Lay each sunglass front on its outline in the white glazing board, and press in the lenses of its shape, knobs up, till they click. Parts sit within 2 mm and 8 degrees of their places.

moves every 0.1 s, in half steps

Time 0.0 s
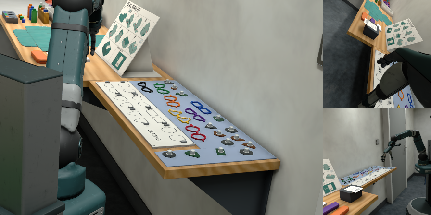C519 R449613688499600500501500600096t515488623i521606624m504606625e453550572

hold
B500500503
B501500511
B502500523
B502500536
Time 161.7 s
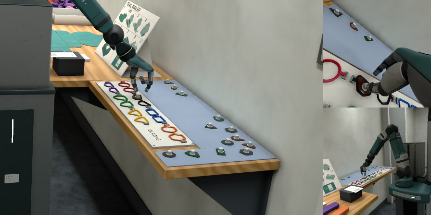C519 R497651736504600501598496518012t515528625i515566626m507543574e400544714

R509504501
R502508501
R500514500
R500518500
R500522500
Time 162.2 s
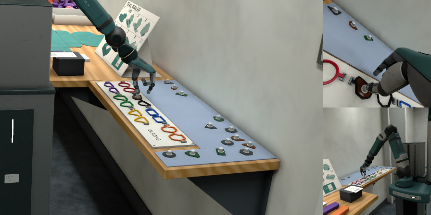C519 R498653736505600501598495518012t515528625i515566626m507543574e402545715

R500526500
R500528500500500500500
Rt501500500
hold
hold
R501520498
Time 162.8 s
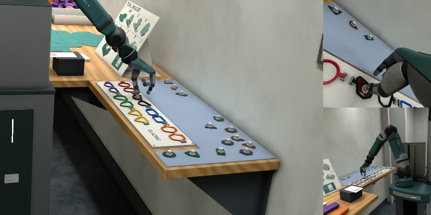C519 R498653736504600501598496518012t514528624i515566626m507543574e403545715

R501512498
R501502498t502500501
R500492500
R501484505
R505480515501498498500
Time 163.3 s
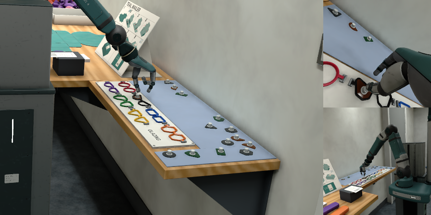C519 R499651737504600501598496518012t516528625i515566626m507543574e401545715

R514486534501492498500t499500500
R524494554500488500500
R530500574500486500500
R536502589500484500500
R538502600500482500500
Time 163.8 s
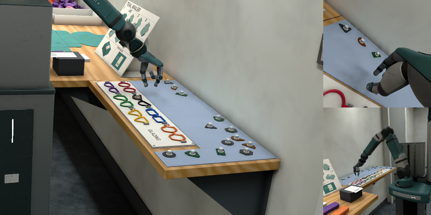C519 R506650754504600501595496530012t515528625i515566626m507543574e408547719

R539500602500482500500
R539500602501484498500
R537500601501486498500
R537500601500486500500
R538500600500488500500
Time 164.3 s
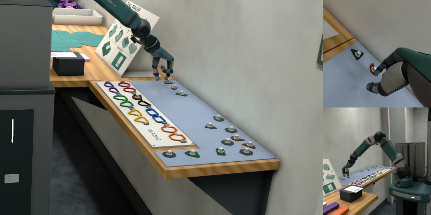C519 R517650781503600501590497543012t515528625i515566626m507543574e419555730

R533502589501490498500
R527502576501492498500
R519500553501494498500
R511500532501496498500
R504500516
